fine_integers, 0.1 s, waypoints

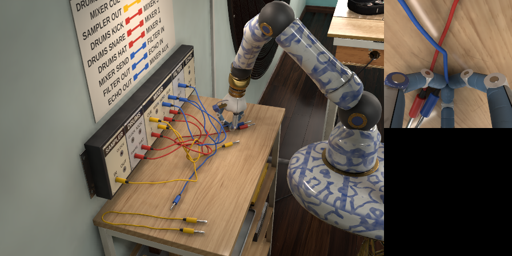R 492 -190 1, 17 0 -99, 48 -87 8, 1, tips 0 -11 133, 8 4 133, -6 3 133. Base. Camera 90 1079 896, 33 -76 -56, -93 -37 -5
49162,-19004,126,29920,7765,2498,148,0,-1075,13264,759,407,13347,-620,292,13285,0,0,0

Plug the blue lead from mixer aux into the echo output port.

49265,-19208,1302,29905,7759,2512,0,0,-175,12664,-541,-293,12347,480,-308,12385,25,4,3
